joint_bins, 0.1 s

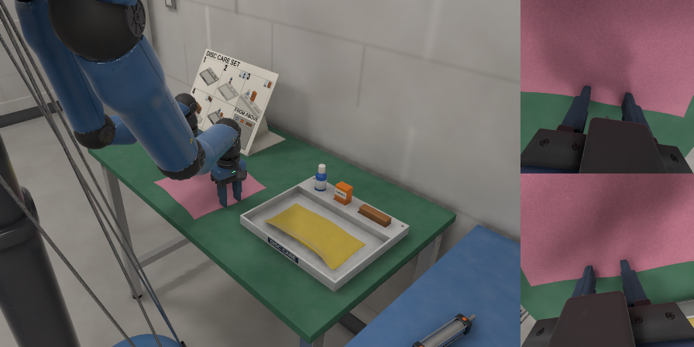R joints -43 25 54 0 -79 -51, 440 119 14, 0 0 -100, 100 7 0, 39. L joints 21 3 86 0 -88 -107, 424 347 14, 0 0 -100, -100 -6 0, 49. Torso joints 780. Base. Camera -71 -812 766, 47 71 -53, 83 -56 -1

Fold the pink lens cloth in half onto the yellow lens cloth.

128 128 129 128 128 128 80 128 128 128 128 128 128 105 128 128 128 128
